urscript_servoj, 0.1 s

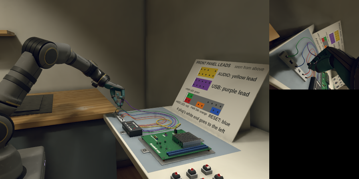R joints -24 33 28 82 -67 72 72, 510 247 849, 7 -40 -92, 99 -11 12, 0, tips 13 33 105, 14 46 105, 5 37 53. Torso joints 371. Base. Camera 256 -660 1108, 33 92 -20, 94 -34 -2
servoj([-0.4196, 0.5733, 0.4863, 1.4339, -1.1772, 1.2586, 1.2548])
rq_move(255)
set_thumb([0.013, 0.033, 0.105])
set_index([0.014, 0.046, 0.105])
set_middle([0.005, 0.037, 0.053])
set_torso([0.371])
set_base([0.000, 0.000, 0.0000])

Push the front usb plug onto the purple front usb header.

servoj([-0.2881, 0.4739, 0.4569, 1.5581, -1.1593, 1.1265, 1.1985])
rq_move(254)
set_thumb([0.014, 0.041, 0.102])
set_index([0.015, 0.039, 0.103])
set_base([0.000, 0.000, 0.0007])
